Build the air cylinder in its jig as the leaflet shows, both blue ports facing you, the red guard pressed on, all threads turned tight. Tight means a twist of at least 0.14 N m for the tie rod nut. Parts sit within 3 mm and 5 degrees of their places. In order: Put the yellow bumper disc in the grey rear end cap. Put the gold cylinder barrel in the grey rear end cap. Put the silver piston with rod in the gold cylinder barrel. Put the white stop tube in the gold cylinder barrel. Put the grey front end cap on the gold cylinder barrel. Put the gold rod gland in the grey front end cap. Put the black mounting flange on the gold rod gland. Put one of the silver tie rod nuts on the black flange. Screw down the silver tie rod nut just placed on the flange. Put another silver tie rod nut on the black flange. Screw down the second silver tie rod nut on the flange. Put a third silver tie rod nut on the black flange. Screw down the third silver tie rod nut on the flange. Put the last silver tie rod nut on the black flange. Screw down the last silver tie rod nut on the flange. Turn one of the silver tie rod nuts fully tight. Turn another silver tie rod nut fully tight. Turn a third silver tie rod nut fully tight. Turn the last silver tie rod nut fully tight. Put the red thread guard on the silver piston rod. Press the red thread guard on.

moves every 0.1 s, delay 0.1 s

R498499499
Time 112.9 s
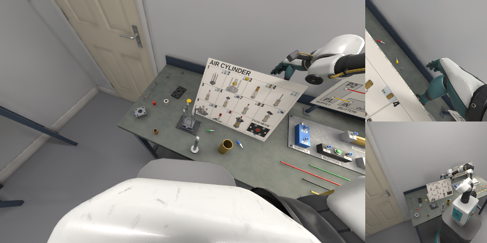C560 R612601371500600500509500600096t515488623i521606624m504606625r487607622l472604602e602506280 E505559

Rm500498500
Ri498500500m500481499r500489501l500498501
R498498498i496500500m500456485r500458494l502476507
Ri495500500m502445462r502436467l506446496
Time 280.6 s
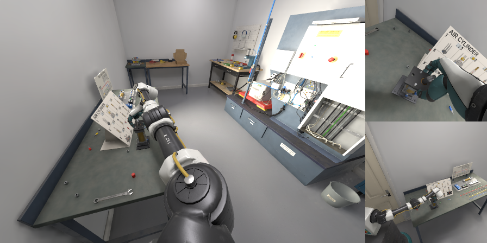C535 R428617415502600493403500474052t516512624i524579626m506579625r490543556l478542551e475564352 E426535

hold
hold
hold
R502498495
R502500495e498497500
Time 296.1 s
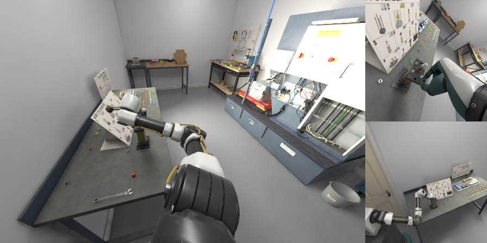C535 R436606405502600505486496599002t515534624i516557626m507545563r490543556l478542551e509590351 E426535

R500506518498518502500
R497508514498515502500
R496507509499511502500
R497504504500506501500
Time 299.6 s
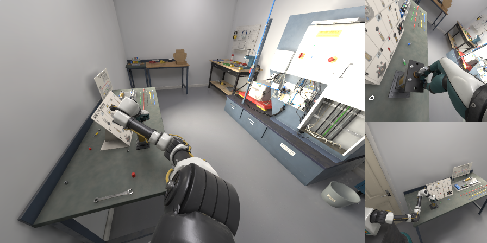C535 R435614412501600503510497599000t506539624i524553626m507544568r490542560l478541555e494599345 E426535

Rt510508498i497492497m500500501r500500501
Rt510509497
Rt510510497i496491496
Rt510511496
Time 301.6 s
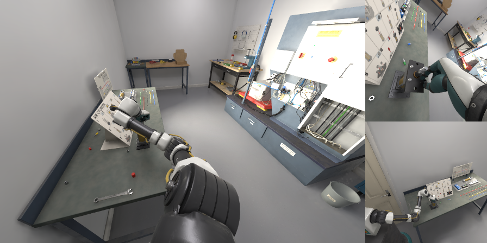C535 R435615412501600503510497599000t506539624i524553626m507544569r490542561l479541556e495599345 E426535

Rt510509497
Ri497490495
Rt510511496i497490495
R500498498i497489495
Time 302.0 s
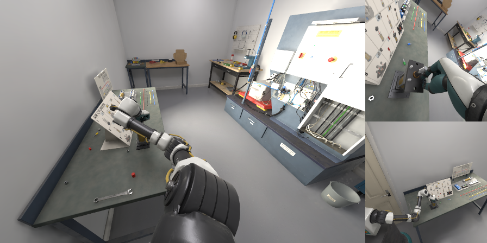C535 R435615412501600503510497599000t509536625i521555626m507544569r490542561l479541556e495599345 E426535

Rt510512496i497489496
hold
Rt505500500i498501500
Rt503497500i499503500
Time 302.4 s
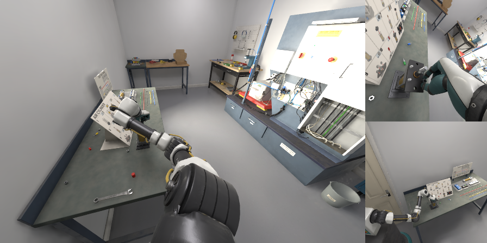C535 R435615412501600503510497599001t513535625i516557626m507544569r490542561l479541556e495599345 E426535

Rt501495499i499504499
Rt499497499i501503499
Rt493499500i505501500
Rt489503500i509498500
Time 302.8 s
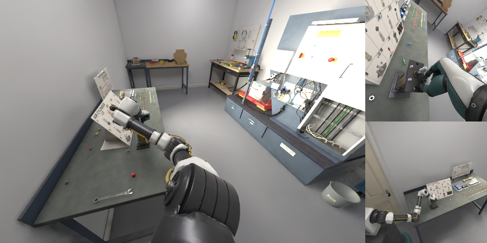C535 R435614412501600503510497599007t515530624i516561625m507544569r490542561l479541556e495599345 E426535

Rt488505500i510495500
Rt494507500i506494500
Rt501508499i500492499
Rt508511498i495489497
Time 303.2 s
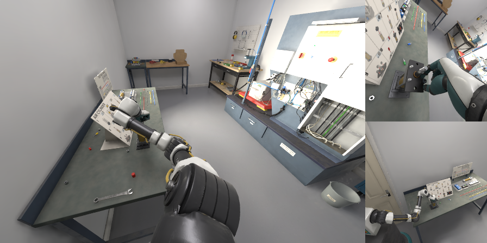C535 R435614412501600503510497599000t503536625i527556626m507544569r490542561l479541556e495599345 E426535

Rt511512498i495488496
Rt510506499i496492497
Rt511507499
hold
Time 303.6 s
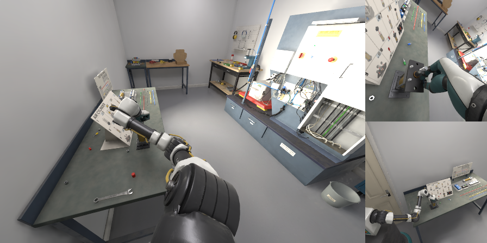C535 R435614412501600503510497599000t506539624i524554626m507544569r490542561l479541556e495599345 E426535

Rt510509497i497491496
Rt510510497i496490496
Rt510510496
Ri497488496
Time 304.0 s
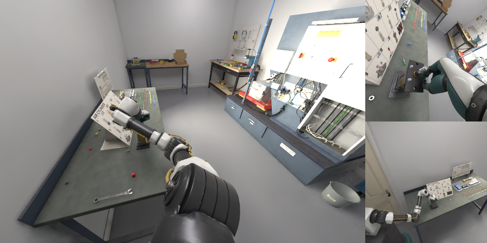C535 R435614412501600503510497599000t509536625i521556626m507544569r490542561l479541556e495599345 E426535

Rt509513495
hold
Rt503499500i500501500
Rt501496500i499504500
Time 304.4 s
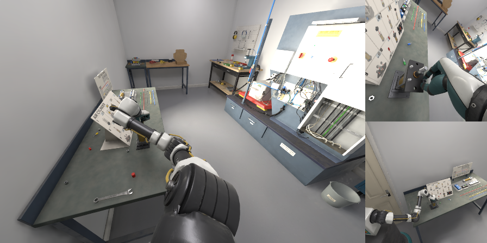C535 R435614412501600503510497599001t515535625i516557626m507544569r490542561l479541556e495599345 E426535

Rt500495500i500504499
Rt496497499i504502499
Rt491501500i508500500
Rt488505500i510496500
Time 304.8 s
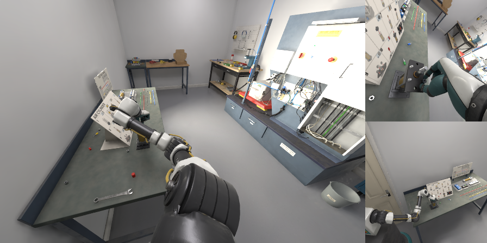C535 R435615412501600503510497599007t515530624i516561626m507544569r490542561l479541556e495599345 E426535

Rt491507500i508494500
Rt498508500i502493499
Rt506510499i497490498
Rt510512498i494488496
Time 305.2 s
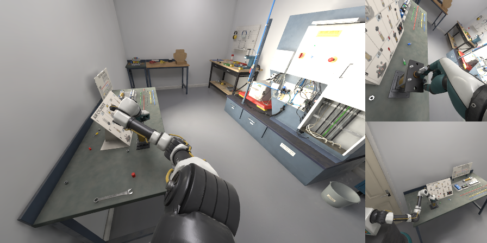C535 R435614412501600503510497599000t504536624i527556626m507544569r490542561l479541556e495599345 E426535

Rt511507499i496492498
hold
Rt510507498i497492497
R500499499t510508497i496491496
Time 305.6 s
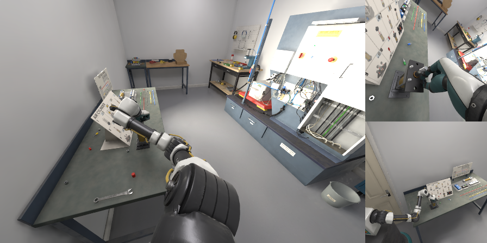C535 R435614412501600503510497599000t508538625i523554627m507544569r490542561l479541556e495599345 E426535

Rt510509496i496490495
Rt510511496
Ri498489496
Rt509513496
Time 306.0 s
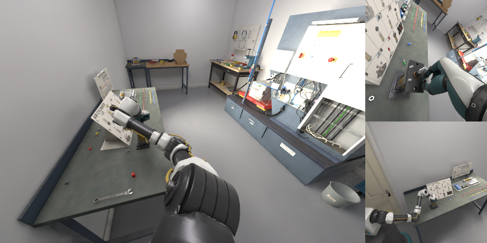C535 R435615412501600503510497599000t510535624i519556626m507544569r490542561l479541556e495599345 E426535

hold
Rt504500500i498501500
Rt503497500i498503500
Rt502495499i498505499
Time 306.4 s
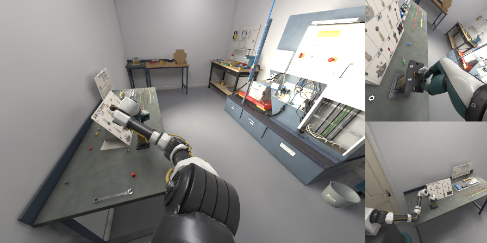C535 R435615412501600503510497599002t514534625i517558627m507544569r490542561l479541556e494599345 E426535

Rt499497499i502503499
Rt493499500i506501500
Rt489503500i510497500
Rt489506500i510495500
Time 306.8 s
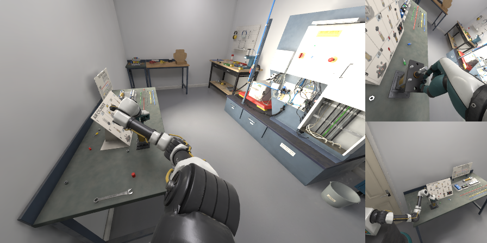C535 R435615412501600503510497599008t513530624i518562626m507544569r490542561l479541556e494599345 E426535

Rt495507500i505494500
Rt503509499i499491498
Rt509512499i495488497
Rt510511498i495488496
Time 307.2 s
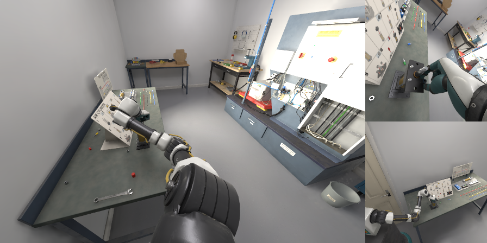C535 R435615412501600503510497599000t505538624i526553625m507544569r490542561l479541556e494599345 E426535

Rt511507499i496492498
Ri496492497
Rt511508498i496492496
Rt510509497i496491496
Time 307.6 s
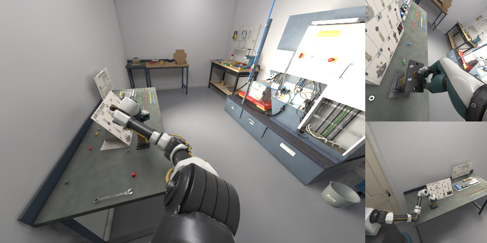C535 R435614412501600503510497599000t508537625i523554626m507544569r490542561l479541556e494599345 E426535

Rt510511496
Ri497489496
Rt509513495
hold
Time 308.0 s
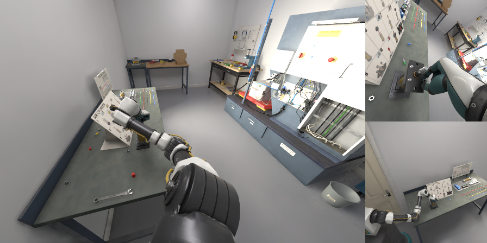C535 R435615412501600503510497599001t512535625i518556626m507544569r490542561l479541556e494599345 E426535

hold
Rt503498500i498503500
Rt502495500i498505500
Rt500496500
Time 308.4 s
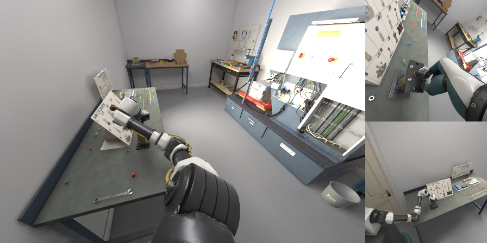C535 R435615412501600503510497599002t514534625i517557627m507544569r490542561l479541556e494599345 E426535

Rt495498500i504502500
Rt490502500i509499500
Rt489505500i511496500
Rt493507499i508494499
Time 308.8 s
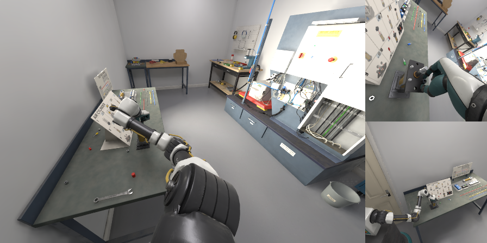C535 R435615412501600503510497599007t511531625i520561627m507544569r490542561l479541556e494599345 E426535

Rt500508499i501492498
Rt507511499i496489497
Rt510512498i494487496
Rt511507499i496492498
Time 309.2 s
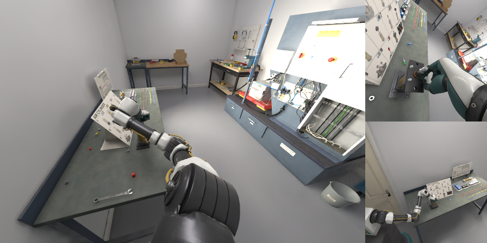C535 R435615412501600503510497599000t505538624i525553625m507544569r490542561l479541556e494599345 E426535

hold
Rt510507498i496492496
Rt510509497
Rt510510497i496490496
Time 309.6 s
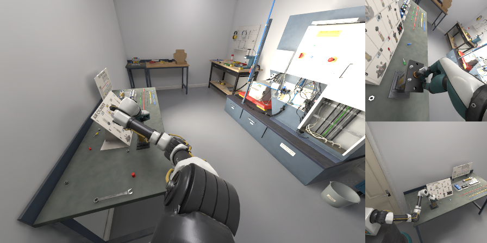C535 R435614412501600503510497599000t509536625i522555626m507544569r490542561l479541556e494599345 E426535

Rt509511496
Rt509512496i498489496
Ri499488495
hold
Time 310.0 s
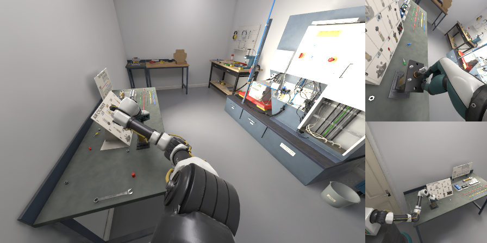C535 R435615412501600503510497599001t512535625i519557627m507544569r490542561l479541556e494599345 E426535

Rt503499500i498501500
Rt503496500i499504500
Ri499505500
Rt497497499i502503499
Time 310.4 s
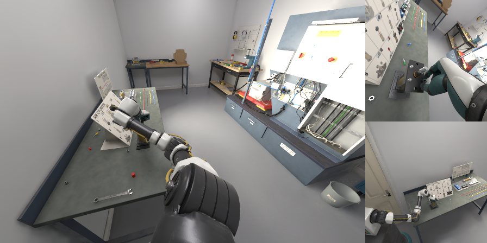C535 R435615412501600503510497599004t515533625i516559626m507544569r490542561l479541556e494599345 E426535

Rt492500500i507500500
Rt488504500i510497500
Rt490506500i510495500
Rt497508499i504493499
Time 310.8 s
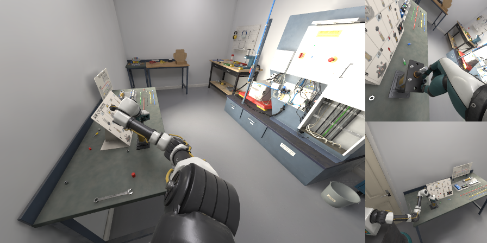C535 R435615412501600503510497599006t509531625i523560626m507544569r490542561l479541556e494599345 E426535

Rt504510499i497490498
Rt510512498i494487496
Rt511507499i495491497
hold
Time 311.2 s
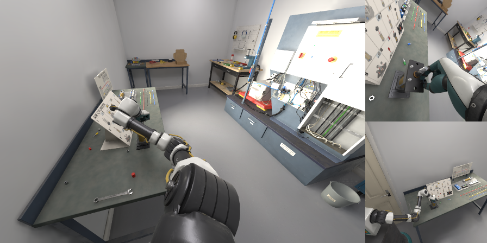C535 R435615412501600503510497599000t506539624i525553625m507544569r490542561l479541556e494599345 E426535

Rt510507498
Rt510509498i497492497
Rt510510497i496491496
hold
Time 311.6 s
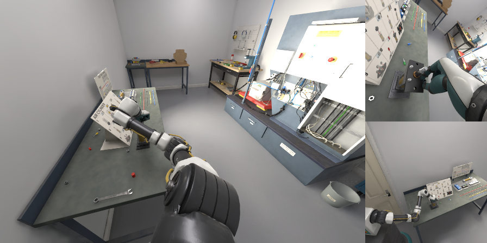C535 R435615412501600503510497599000t509536625i522555626m507544569r490542561l479541556e494599345 E426535

Rt510512496i497489496
hold
Rt508513495
Rt504500499i498500499
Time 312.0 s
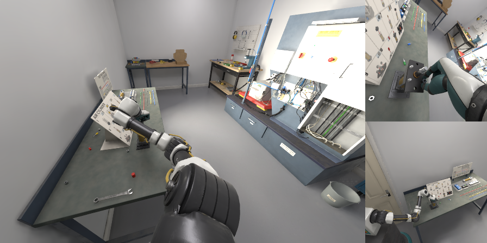C535 R435615412501600503510497599001t513535625i518557626m507544569r490542561l479541556e494599345 E426535

Rt503497499i498503499
Rt502495500i498505500
Rt499497500i500503500
Rt494499500i505501500
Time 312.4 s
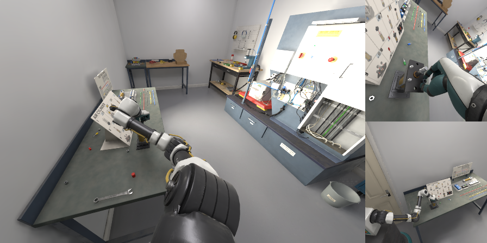C535 R435615412501600503510497599005t516532624i516560626m507544569r490542561l479541556e494599345 E426535

Rt489503500i509498500
Rt489506500i511495500
Rt493507500i506494500
Rt501509499i500492498
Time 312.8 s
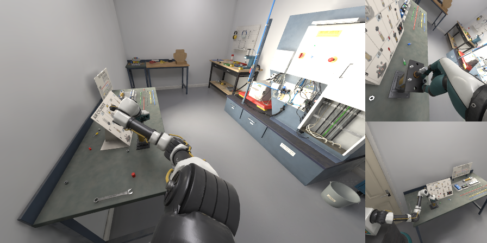C535 R435615412501600503510497599004t506533625i525559626m507544569r490542561l479541556e494599345 E426535

Rt508511499i495488497
Rt510511498i494488496
Rt511507499i496492498
hold
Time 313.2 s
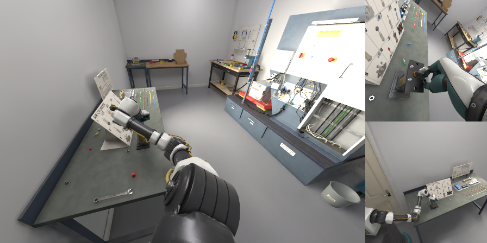C535 R435615412501600503510497599000t506539624i524553626m507544569r490542561l479541556e494599345 E426535

Rt511508498i497492497
Rt510509497i497491496
Rt510510496i496490495
hold
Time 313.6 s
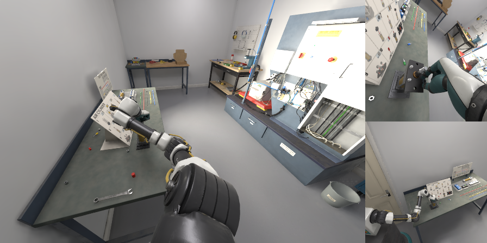C535 R435614412501600503510497599000t510536625i521556626m507544569r490542561l479541556e494599345 E426535

R500499498t509512495
Ri499488496
hold
Rt503498500i498502500
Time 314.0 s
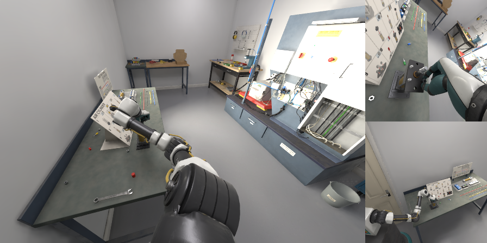C535 R435615412501600503510497599001t513535624i517557626m507544569r490542561l479541556e495599345 E426535

Rt502496500i499504500
Rt501496500i500504499
Rt496497500i503502499
Rt491501500i508499500
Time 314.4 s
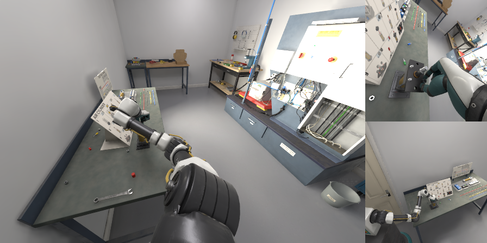C535 R435615412501600503510497599006t516532624i515560626m507544569r490542561l479541556e495599345 E426535

Rt488504500i510496500
Rt491506500i508494500
Rt498508500i503493499
Rt506510499i497490498
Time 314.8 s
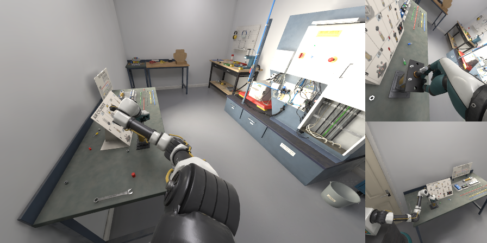C535 R435615412501600503510497599001t503535624i526557626m507544569r490542561l479541556e494599345 E426535

Rt510512498i495488497
Rt511507499i496492498
Ri496492497
Rt510507498
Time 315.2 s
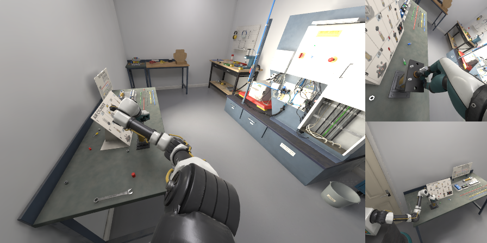C535 R435615412501600503510497599000t506539624i524553626m507544569r490542561l479541556e495599345 E426535

Rt510508497i496491496
Rt510510497
Rt510511496i497490495
Ri497489495
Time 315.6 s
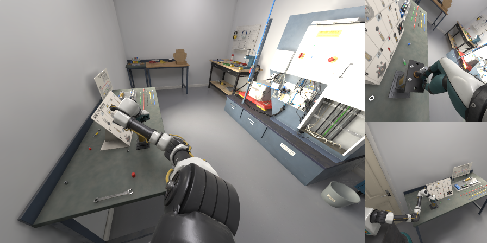C535 R435615412501600503510497599000t509536625i521556626m507544569r490542561l479541556e495599345 E426535

hold
Rt508513496
Rt504499500i499500500
Rt503497500i499503500
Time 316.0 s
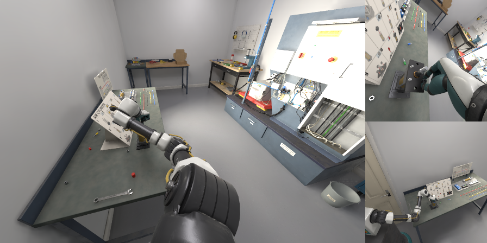C535 R435615412501600503510497599001t513535625i516557626m507544569r490542561l479541556e495599345 E426535

Rt502495500i499504500
Rt498497500i502503500
Rt492499500i506501500
Rt489503500i510497500
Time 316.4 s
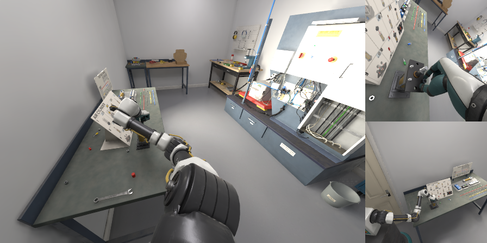C535 R435615412501600503510497599007t515530625i517561626m507544569r490542561l479541556e495599345 E426535

Rt489506500i510495500
Rt495507499i505494499
Rt503510499i499491498
Rt509512498i495488497
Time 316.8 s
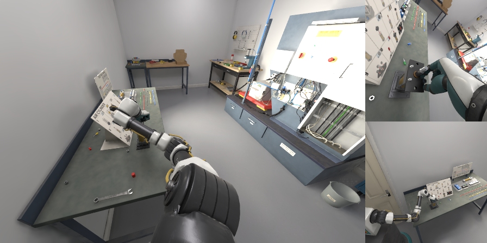C535 R435615412501600503510497599000t504536625i527556626m507544569r490542561l479541556e495599345 E426535

Rt510511498i495488497
Rt511507499i496492498
Ri496492497
Rt511507498i496492496
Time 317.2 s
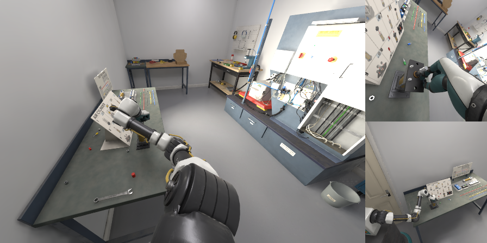C535 R435615412501600503510497599000t507538625i524554626m507544569r490542561l479541556e495599345 E426535

Rt510509497
Rt510510496i496490495
hold
Rt509512496
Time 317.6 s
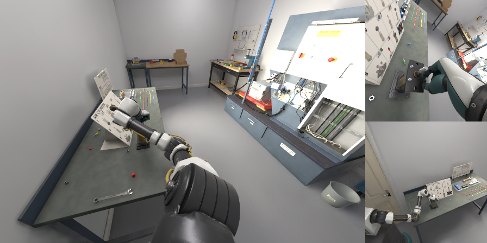C535 R435615412501600503510497599000t510536625i521556626m507544569r490542561l479541556e495599345 E426535

Ri499488496
hold
Rt503498500i498502500
Rt502495500i499504500
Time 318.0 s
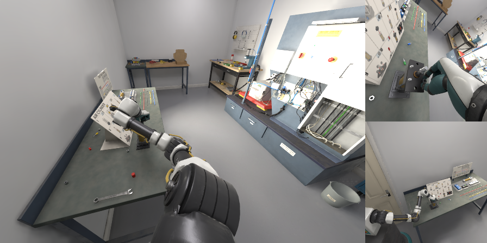C535 R435615412501600503510497599001t514535625i516558626m507544569r490542561l479541556e495599345 E426535

Rt500495499i500504499
Rt495498499i504502499
Rt491502500i509499500
Rt489505500i511496500
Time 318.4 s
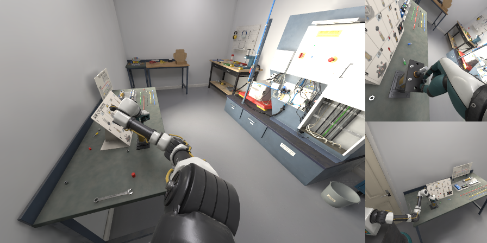C535 R435615412501600503510497599007t514530624i517561625m507544569r490542561l479541556e495599345 E426535

Rt492506500i507494500
Rt499508499i501492499
Rt507511499i496489498
Rt510512498i494487496
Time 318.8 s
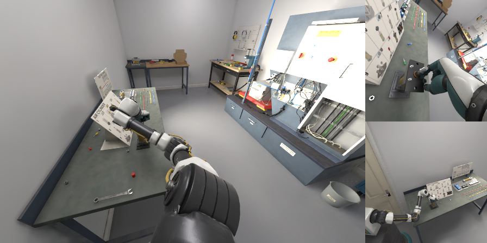C535 R435615412501600503510497599000t504536624i527556626m507544569r490542561l479541556e495599345 E426535

Rt511507499i496492497
hold
Ri497492497
Rt510509497i496491496
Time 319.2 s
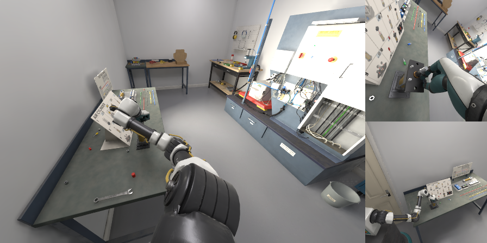C535 R435615412501600503510497599000t508538625i523554626m507544569r490542561l479541556e495599345 E426535

Rt510509497
Rt510511496i497489495
hold
Rt509513496i499488496
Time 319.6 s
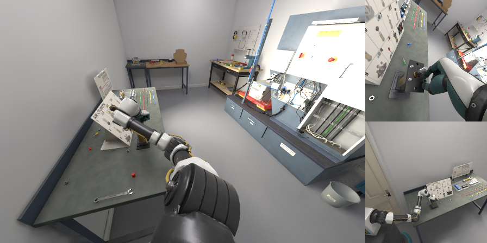C535 R435615412501600503510497599000t511535625i519557626m507544569r490542561l479541556e495599345 E426535

hold
Rt504499500i498501500
Rt503496499i498504499
Rt502495499i498504499
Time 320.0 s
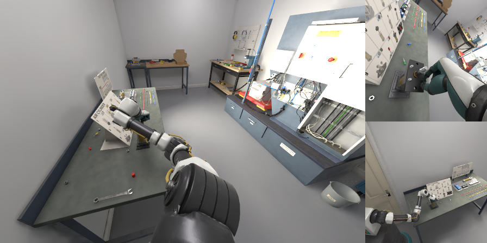C535 R435615412501600503510497599002t514535625i517558627m507544569r490542561l479541556e494599345 E426535

Rt497497500i502503500
Rt492500500i507500500
Rt488504500i510496500
Rt490506500i510494500
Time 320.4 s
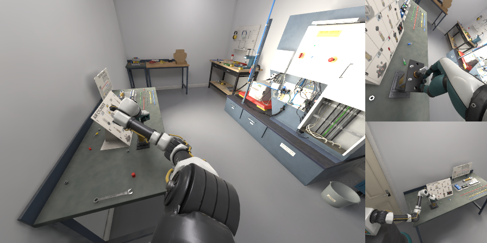C535 R435615412501600503510497599008t513530624i518562626m507544569r490542561l479541556e495599345 E426535

Rt497507500i504493500
Rt505510499i498491498
Rt510512498i494487496
Rt511507499i495491497
